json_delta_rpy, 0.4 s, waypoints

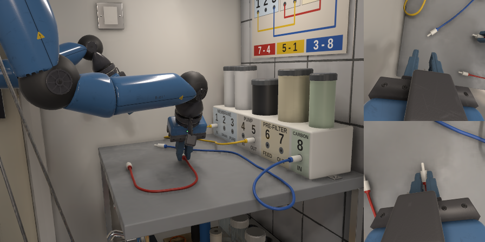R 471 29 27, 4 49 -87, 100 -8 0, 13. L 364 237 140, 48 3 -88, 2 -100 -3, 26. Camera 199 -763 277, 32 93 -18, 94 -33 -4

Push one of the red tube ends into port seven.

{"right": {"position": {"x": 32.5, "y": -38.6, "z": 51.4}, "rotation": {"roll": 0.4, "pitch": 0.1, "yaw": -23.8}, "grip": 0.00}, "left": {"position": {"x": -0.1, "y": -0.3, "z": 0.2}}}
